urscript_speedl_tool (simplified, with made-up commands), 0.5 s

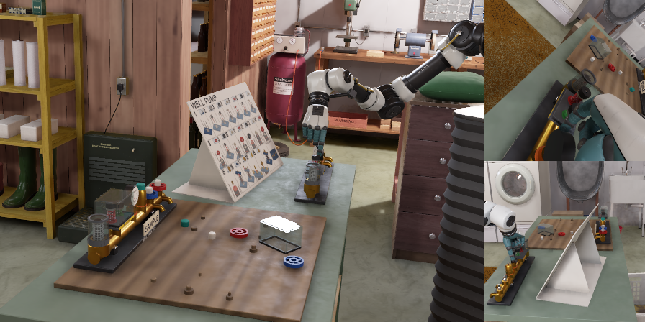R 261 494 1852, -1 100 0, -15 0 -99, 28, tips 6 17 124, 18 76 126, 6 44 64, -9 41 58, -22 40 52. Base. Camera 1482, 1 28 96, 100 -4 0

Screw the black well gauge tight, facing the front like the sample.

speedl(in_tool([-0.003, 0.000, -0.002, 0.01, -0.01, -0.59]), a=5)
rq_move(157)
set_thumb([0.015, -0.010, 0.001])
set_index([-0.005, 0.013, -0.001])
set_middle([0.000, 0.000, 0.017])
set_ring([0.000, -0.001, 0.007])
set_little([0.001, -0.002, 0.011])
set_base([0.000, 0.000, 0.000])
